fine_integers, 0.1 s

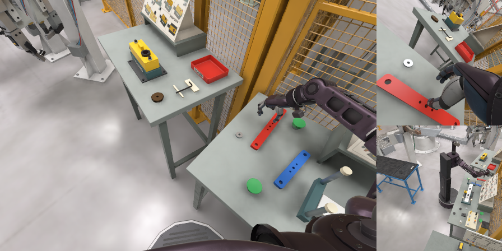R 492 -378 69, -7 -4 -100, 80 60 -8, 46, tips 13 10 104, 19 69 105, 5 69 105, -8 34 56, -17 33 50. Base. Head -8 55. Camera 122 -14 604, 57 -8 -82, -14 -99 0
49200,-37818,6896,-13850,-27669,1098,4605,1285,1015,10446,1948,6888,10543,546,6871,10547,-841,3366,5573,-1746,3259,5010,0,0,0,-1414,9593

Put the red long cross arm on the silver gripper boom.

49410,-40320,3022,-12977,-28012,1703,4615,1296,988,10447,1948,6871,10542,545,6865,10551,-848,3391,5614,-1714,3261,5011,-5,-2,1,-1395,9590
